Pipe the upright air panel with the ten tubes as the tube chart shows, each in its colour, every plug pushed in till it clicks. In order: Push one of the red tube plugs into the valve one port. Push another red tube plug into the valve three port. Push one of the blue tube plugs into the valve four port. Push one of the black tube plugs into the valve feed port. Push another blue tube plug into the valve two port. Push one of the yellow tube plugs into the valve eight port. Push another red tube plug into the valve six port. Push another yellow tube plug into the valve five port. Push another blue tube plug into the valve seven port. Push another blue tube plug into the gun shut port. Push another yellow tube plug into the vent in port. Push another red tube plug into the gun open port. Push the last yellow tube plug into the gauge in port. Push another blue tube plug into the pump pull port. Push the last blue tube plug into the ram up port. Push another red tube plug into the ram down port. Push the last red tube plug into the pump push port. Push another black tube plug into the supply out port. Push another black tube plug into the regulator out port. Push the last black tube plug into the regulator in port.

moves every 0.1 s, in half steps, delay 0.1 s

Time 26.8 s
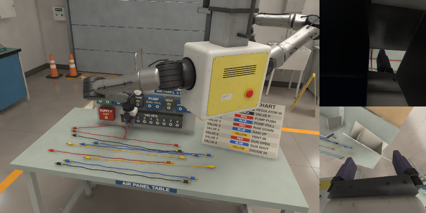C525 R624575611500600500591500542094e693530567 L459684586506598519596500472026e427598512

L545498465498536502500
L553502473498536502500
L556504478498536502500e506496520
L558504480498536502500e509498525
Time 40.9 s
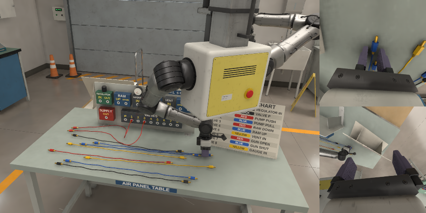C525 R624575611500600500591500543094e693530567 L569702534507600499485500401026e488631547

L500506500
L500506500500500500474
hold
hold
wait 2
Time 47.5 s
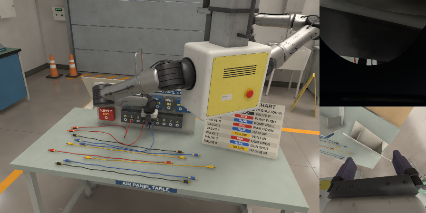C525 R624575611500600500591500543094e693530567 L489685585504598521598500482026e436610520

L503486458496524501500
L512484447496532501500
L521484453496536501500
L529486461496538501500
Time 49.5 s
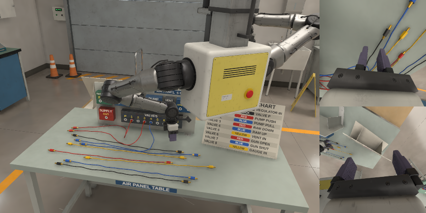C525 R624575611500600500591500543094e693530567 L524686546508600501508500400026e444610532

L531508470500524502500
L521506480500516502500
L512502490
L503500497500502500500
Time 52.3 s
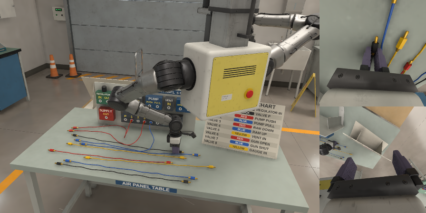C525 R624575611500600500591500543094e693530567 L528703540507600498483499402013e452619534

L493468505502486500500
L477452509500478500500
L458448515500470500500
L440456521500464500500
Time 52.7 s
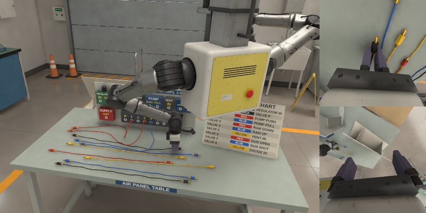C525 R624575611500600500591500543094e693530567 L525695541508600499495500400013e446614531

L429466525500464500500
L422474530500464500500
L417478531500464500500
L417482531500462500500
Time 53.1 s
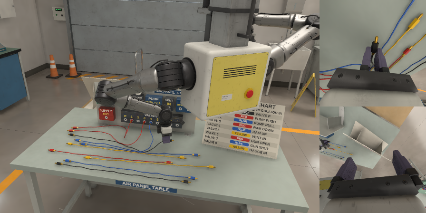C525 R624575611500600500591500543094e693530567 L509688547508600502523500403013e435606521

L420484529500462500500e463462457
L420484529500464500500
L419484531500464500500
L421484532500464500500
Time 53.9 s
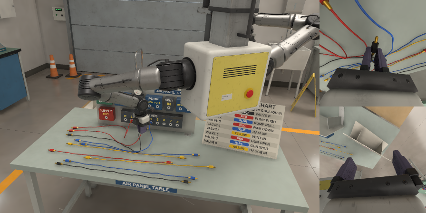C525 R624575611500600500591500543094e693530567 L477682559506600505568499427013e424595506

L424496536500464500500
L425500541502464500500e498490502
L426506545502462502500
L433512551500464502500
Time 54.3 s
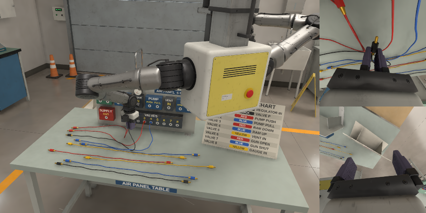C525 R624575611500600500591500543094e693530567 L460681568505600506586499448013e423592504

L445518555500464500500
L463518557502468500500
L478516552500474500500
L493512541500480500500
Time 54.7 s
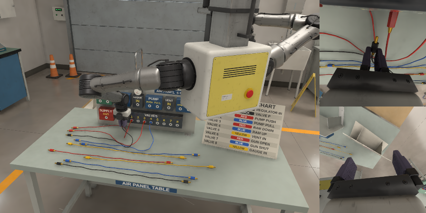C525 R624575611500600500591500543094e693530567 L447684581502600507597500475013e427596512

L500508529500486502500
L501504515
hold
hold
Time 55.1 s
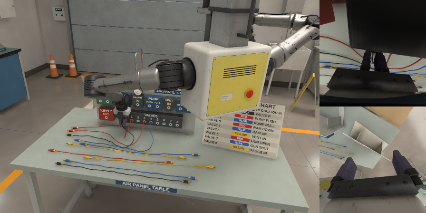C525 R624575611500600500591500543094e693530567 L447686586501600507599500483013e428597515

hold
L502500502502500498500
L502498509
L502498511
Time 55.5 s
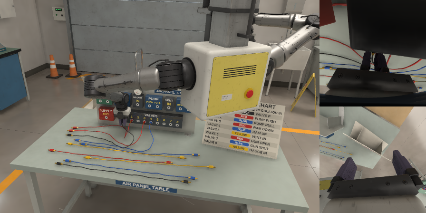C525 R624575611500600500591500543094e693530567 L447686586502600508599500483013e428598515

L503498513502500500500
L503498513506500499500
L503496513511500496500
L503494515515500497500
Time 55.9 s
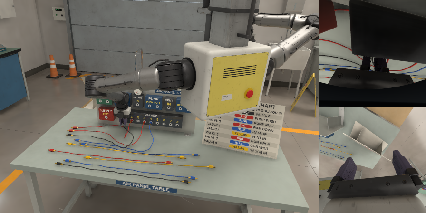C525 R624575611500600500590500543094e693530567 L447686588502599510599500484013e429598516

L504492519517502498500e495494493
L503494521515502497500
L503494523513500497500
L505494526511500498500
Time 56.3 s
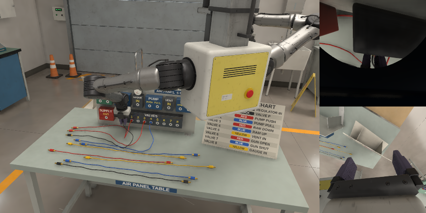C525 R624575611500600500590500543094e693530567 L447686590504598519599499483013e428598514

L506494530508500500500
L506494530508500500500
hold
hold
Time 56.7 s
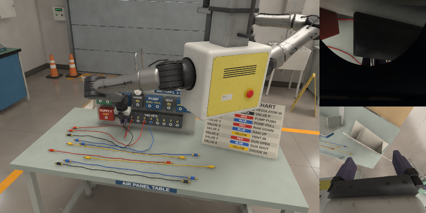C525 R624575611500600500590500543094e693530567 L448686591504598521599500483013e429598515

hold
L502492517502500500500
L502494511498500502513
hold
L504494511
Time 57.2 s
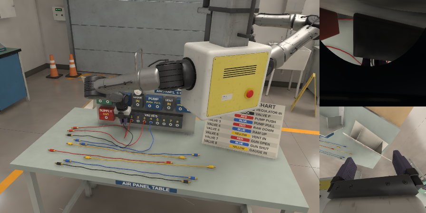C525 R624575611500600500591500543094e693530567 L448686591503598519599500483013e429598515

hold
hold
L502494511500500500500
L503494507
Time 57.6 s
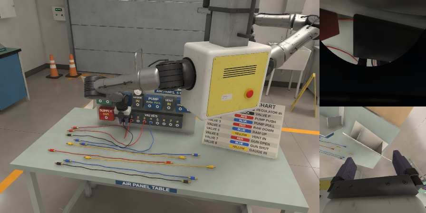C525 R624575611500600500591500543094e693530567 L448686592503598520599500483026e429598515

L499490494498492500500
L495484478498482502500
L482484461496472501500
L476486454496468501500
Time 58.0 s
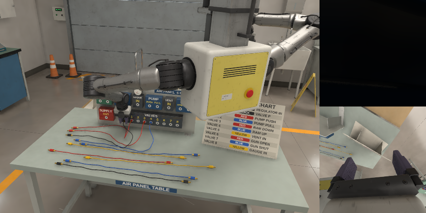C525 R624575612500600500591500542094e693530567 L447684590502598520599500489026e427597513

L470486460496464499500
L466486470496464499500
L464488476496464499500
L462492477496464499500e492488482
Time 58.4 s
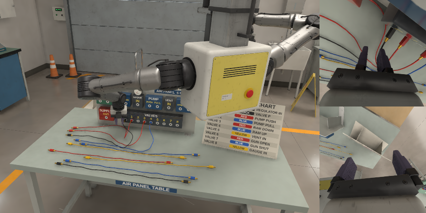C525 R624575611500600500591500543094e693530567 L441681582497598517599500515026e424595505

L462498477496464499500
L460500477498462500500
L461502475498462500500
L461504475496464499500
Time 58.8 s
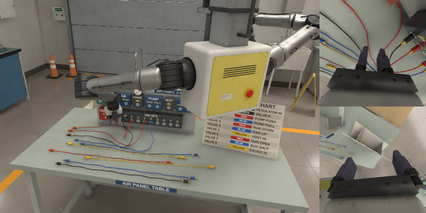C525 R624575611500600500591500543094e693530567 L433680577493599514591500542026e422593500

L463506475497464497500
L461508475498464498500
L459508472498464500500
L461508473498464500500
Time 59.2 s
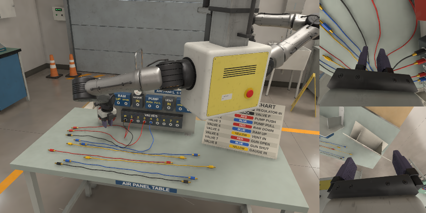C525 R624575611500600500591500543094e693530567 L424681571492599510576500565026e422594496

L461508471498464498500
L458510470498464498500e497496487
L456510470498464498500
L458508470498464498500
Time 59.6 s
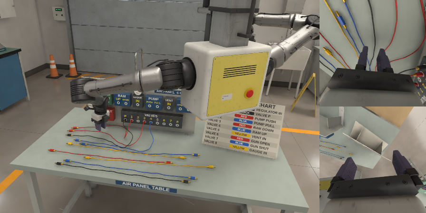C525 R624575611500600500591500543094e693530567 L414683564491599505552500585026e421594492

L456510468498464498500
L454512467498464498500
L454512467498466498500
L458510470498468498500
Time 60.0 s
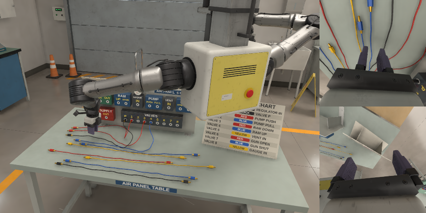C525 R624575611500600500591500543094e693530567 L406685558492600502530500595026e421594489

L465508474500474498500
L475506482500482500500
L488502491
L496500499500498500500
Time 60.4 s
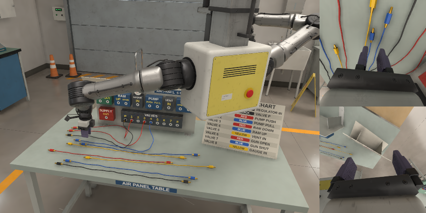C525 R624575611500600500591500543094e693530567 L398687552493600500511501599026e421595487

hold
hold
L492510498500502500489
L482520496
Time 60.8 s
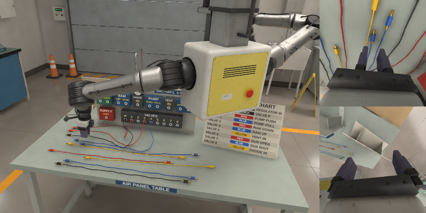C525 R624575611500600500591500543094e693530567 L397687552493600500510501600026e421595487

L481536494500502500500
L484546497
L492546498502502500500e509524523
L496540499
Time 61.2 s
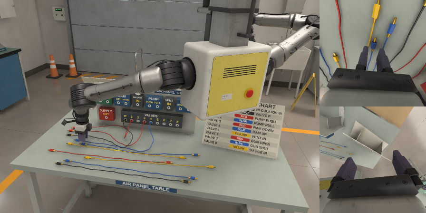C525 R624575611500600500591500543094e693530567 L394694551493600500511501599020e422600490

L496528499
L500520500
L502510502
L501502504
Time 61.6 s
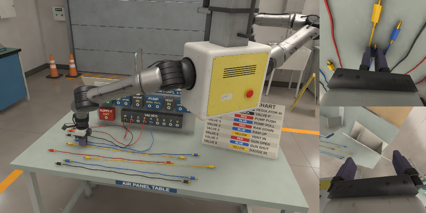C525 R624575611500600500591500543094e693530567 L393701551493600501512500599015e424603493

L500498510
L501500513
L502500511
L503500505
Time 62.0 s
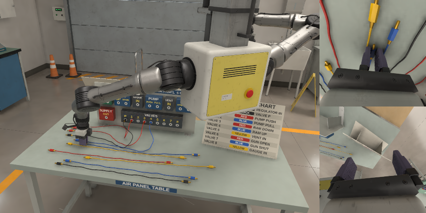C525 R624575611500600500591500543094e693530567 L393701553493600501512500599015e425604495

L515502499
L526504495
L524508495
L515508497
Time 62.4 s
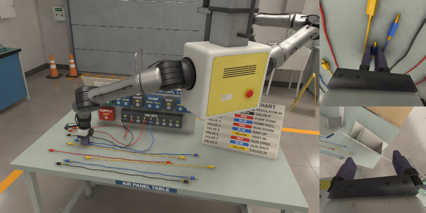C525 R624575611500600500591500543094e693530567 L396702553493600501512500599015e424604494

L508508500
L502506500
hold
hold
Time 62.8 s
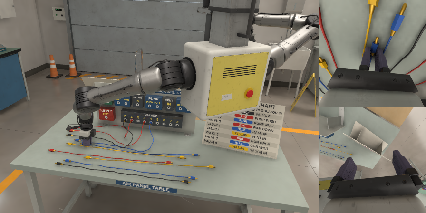C525 R624575611500600500591500543094e693530567 L398703553493600501512500599015e425604494

L500504500500500500485
hold
hold
hold
hold
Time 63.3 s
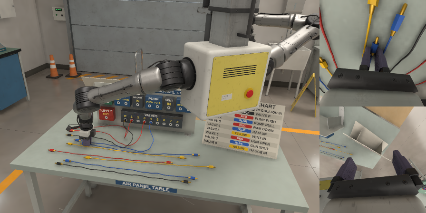C525 R624575611500600500591500543094e693530567 L398703553493600501512500599014e425604494

hold
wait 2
L502488500500508500500
L506468501500516500500
L516452503500526500500
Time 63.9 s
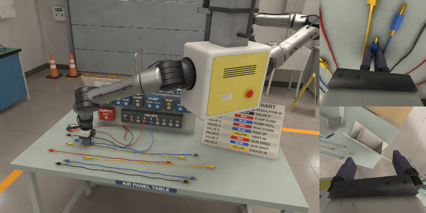C525 R624575611500600500591500543094e693530567 L399702553493600501514500599013e424604493

L529450507500532500500
L547458510500536500500
L556468515500536498500e492474492
L562476516500536498500
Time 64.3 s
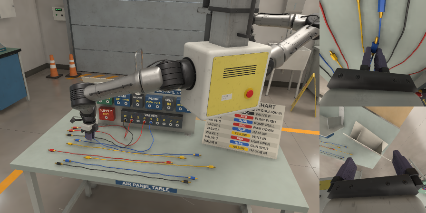C525 R624575611500600500591500543094e693530567 L405692554493600503536500593013e421597488

L566480517498536500500
L568484515498536500500
L566486515500536500500
L564486516500536500500
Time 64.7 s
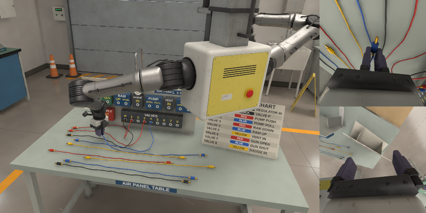C525 R624575611500600500591500543094e693530567 L421687558495600504563500578013e421594489

L564486516500536500500
L566486517500536498500
L566486517500536498500e501494523
L564488518500536500500
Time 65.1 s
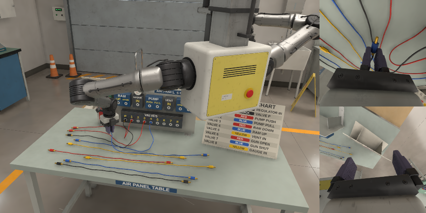C525 R624575611500600500591500543094e693530567 L433684561496600505579500561013e421594491

L563490520500536500500
L565494519498536500500
L565496521500536500500
L566498527500536500500
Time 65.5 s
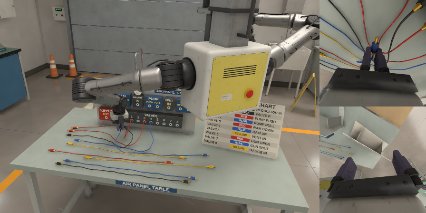C525 R624575611500600500591500543094e693530567 L447682565498600506593500537013e422594497

L563502530500536500500
L558506535500536500500e517508551
L549510540500536498500e520506556
L537512545500534498500
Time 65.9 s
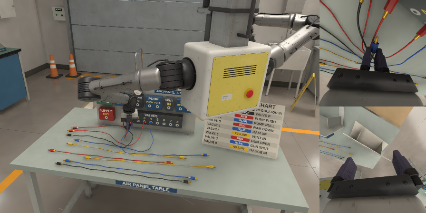C525 R624575611500600500591500543094e693530567 L461682571499600506599500510013e425597506

L529514543500532500500
L518512537500524500500
L508508526500516500500
L501504515500508500500
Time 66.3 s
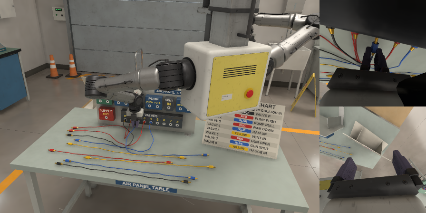C525 R624575611500600500591500543094e693530567 L467685580501600506599500487013e430599517

L501500504502504500500
hold
hold
hold
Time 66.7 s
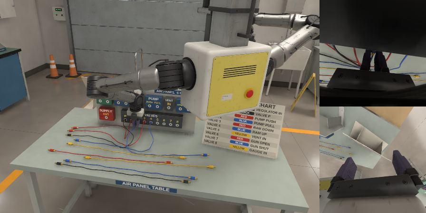C525 R624575611500600500591500543094e693530567 L468685582501600507598500483013e430599518

L499500504498498500500
L498502508
L499502512
L501500513504500501500
